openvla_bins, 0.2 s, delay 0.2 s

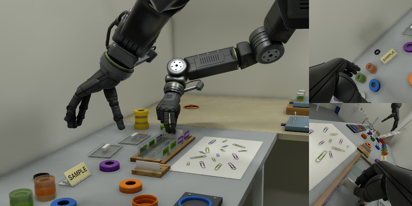R 56 84 1304, 2 99 13, -37 13 -92, 0, tips 12 35 104, 20 45 105, 4 45 105, -8 34 48, -17 32 45. L -111 41 838, 3 98 20, 92 5 -39, 81, tips 13 10 103, 18 -89 104, 3 -90 105, -11 -90 102, -24 -88 86. Camera 385, -3 -98 -20

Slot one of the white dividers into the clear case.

128 132 129 128 128 128 0 128 128 128 128 128 128 128 128 128 128 128 128 128 128 128 128 128 128 128 128 128 255 128 128 128 128 128 128 128 128 128 128 128 128 128 128 128
